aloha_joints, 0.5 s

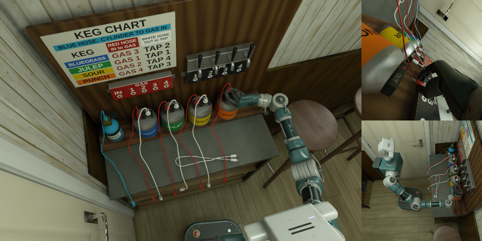R joints 45 24 -27 57 -61 64 8, 719 -67 1061, 82 57 -7, -57 82 -3, 10, tips 15 35 124, 23 61 126, 7 60 125, -10 43 56, -22 42 51. Torso joints 795. Base. Camera 121 217 2057, 42 -4 -91, -9 -100 0
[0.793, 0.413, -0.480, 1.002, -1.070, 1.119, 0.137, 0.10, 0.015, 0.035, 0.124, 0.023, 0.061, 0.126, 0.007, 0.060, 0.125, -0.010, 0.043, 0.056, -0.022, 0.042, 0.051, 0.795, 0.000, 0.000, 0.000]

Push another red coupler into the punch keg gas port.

[0.797, 0.418, -0.503, 0.995, -1.089, 1.115, 0.157, 0.00, 0.018, 0.058, 0.115, 0.021, 0.049, 0.121, 0.006, 0.049, 0.120, -0.010, 0.043, 0.056, -0.021, 0.041, 0.051, 0.795, 0.000, 0.000, 0.000]
